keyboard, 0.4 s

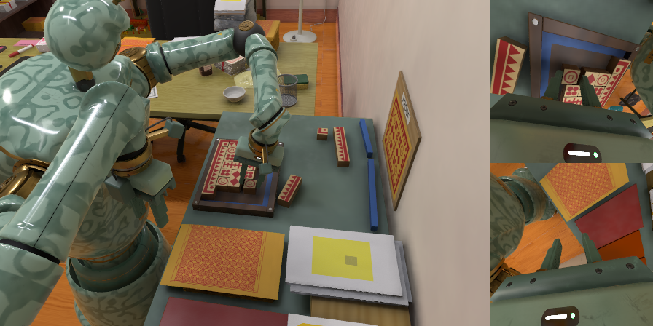R -189 470 393, 0 100 -1, 87 0 -49, 39. L -25 666 657, -25 97 4, -95 -25 17, 35. Base. Camera 1511, -4 68 74, 100 6 0

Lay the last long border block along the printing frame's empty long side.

L> a7 w1
